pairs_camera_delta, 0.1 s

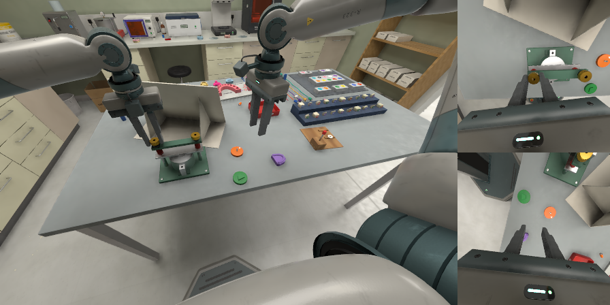R 96 -86 508, 0 67 74, -42 -67 61, 44. L -250 -41 512, 0 67 74, 94 -25 23, 31. Camera 503, 0 -67 -74

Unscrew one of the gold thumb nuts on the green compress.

R: position x=+0 y=+0 z=+0 | L: position x=+0 y=+0 z=+0 rotation rx=+0.0 ry=-26.1 rz=-28.7 grip=-9
